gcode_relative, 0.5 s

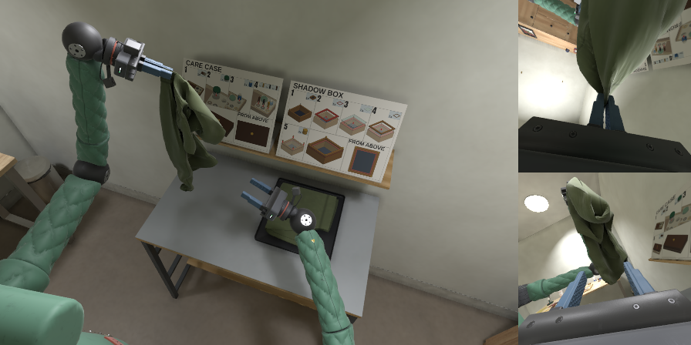R 702 -201 1231, 13 94 32, 97 -6 -23, 67. L 736 37 1600, 30 -85 -43, 95 33 0, 5. Base. Camera 86 -432 2101, 61 20 -77, 31 -95 1

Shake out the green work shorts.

T1 G91 G1 X11.4 Y20.6 Z-7.6 A14.2 B3.7 C3.5 S61.1
T2 G91 G1 X0.1 Y-0.1 Z34.3 A0.0 B0.0 C0.0 S4.2
